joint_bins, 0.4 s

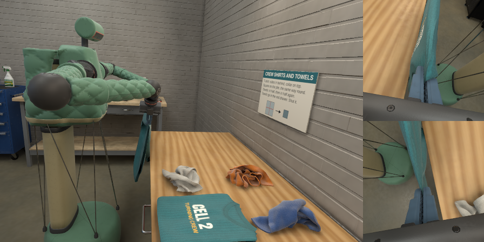R joints 65 86 -70 140 -80 73 -37, 459 -318 1073, -5 36 -93, 100 0 -6, 2. L joints 55 94 -71 134 132 -52 -71, 461 326 1070, -4 -79 -62, -100 1 5, 2. Torso joints 755. Base. Camera 443 -1503 1387, 16 96 -24, 99 -15 7

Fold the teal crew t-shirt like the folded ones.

120 111 123 110 113 131 127 0 122 109 126 109 120 127 126 0 128 128 128 128
